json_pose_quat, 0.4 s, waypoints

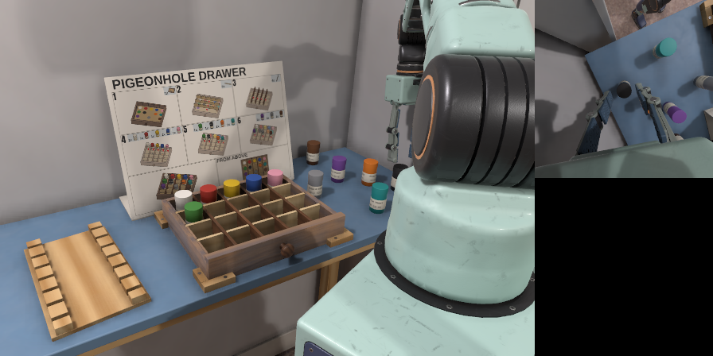R 306 -560 104, -11 7 -99, 45 90 2, 52. Camera -44 377 489, 57 -69 -44, -76 -65 2
{"arm": {"position": [0.306, -0.560, 0.104], "rotation": [0.062, -0.228, -0.971, -0.022], "gripper": 0.052}}

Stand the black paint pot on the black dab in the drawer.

{"arm": {"position": [0.307, -0.562, 0.076], "rotation": [0.060, -0.229, -0.971, -0.018]}}
